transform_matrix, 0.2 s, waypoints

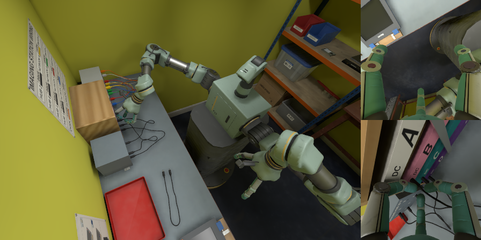R 589 -245 941, 60 -5 -80, -80 7 -60, 17, tips 0 -17 132, 14 8 132, -14 8 132. L 271 335 1125, 0 0 -100, 0 -100 0, 142, tips 0 82 147, 71 -41 147, -71 -41 147. Base. Camera 629 328 1714, -34 -45 -82, -86 49 9
right matrix: -0.086 -0.795 0.600 0.589 -0.996 0.070 -0.051 -0.245 -0.001 -0.603 -0.798 0.941; gripper: 0.017; thumb: 0.000 -0.017 0.132; index: 0.014 0.008 0.132; middle: -0.014 0.008 0.132
left matrix: 1.000 0.000 0.000 0.271 0.000 -1.000 0.002 0.335 0.000 -0.002 -1.000 1.125; gripper: 0.142; thumb: 0.000 0.082 0.147; index: 0.071 -0.041 0.147; middle: -0.071 -0.041 0.147
base: 0.000 0.000 0.000

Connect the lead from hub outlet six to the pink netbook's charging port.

right matrix: -0.088 -0.788 0.609 0.556 -0.996 0.072 -0.051 -0.239 -0.004 -0.611 -0.792 0.965; gripper: 0.019; thumb: 0.000 -0.018 0.133; index: 0.016 0.009 0.132; middle: -0.015 0.009 0.132
left matrix: 1.000 0.000 -0.002 0.270 0.000 -1.000 -0.003 0.335 -0.002 0.003 -1.000 1.125
